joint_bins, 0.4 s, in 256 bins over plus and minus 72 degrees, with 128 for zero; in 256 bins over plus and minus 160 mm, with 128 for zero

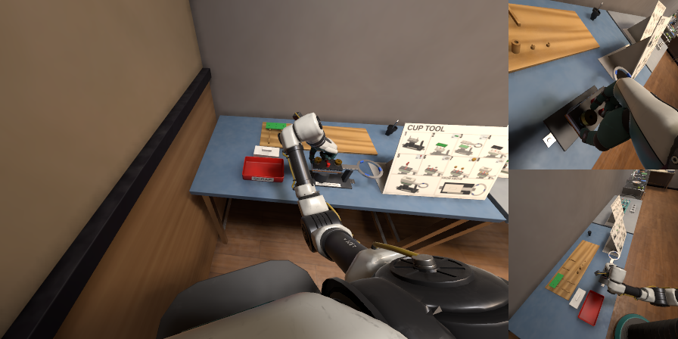R joints 28 11 88 -29 -108 70, 480 -409 132, -1 0 -100, 6 -100 0, 22, tips 15 21 124, 15 72 125, 7 44 74, -10 40 66, -21 39 59. Torso joints 444. Base. Head -15 50. Camera 67 -24 663, 62 -17 -77, -26 -97 0

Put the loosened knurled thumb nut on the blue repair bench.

128 128 128 128 128 128 38 128 132 128 128 124 128 128 128 128 128 128 128 128 128 128 128 128 128 128 128 128
